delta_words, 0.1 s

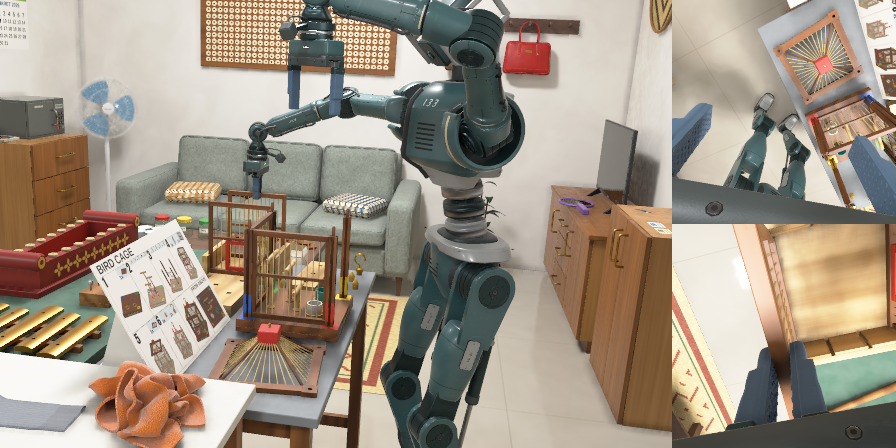R -240 454 2183, 0 100 0, -17 0 -99, 11. L -38 92 1301, 0 100 0, -66 0 75, 110. Base. Camera 689, 1 24 97, 100 -5 0

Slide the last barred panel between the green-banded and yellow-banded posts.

R up 5 close 11 B500500500
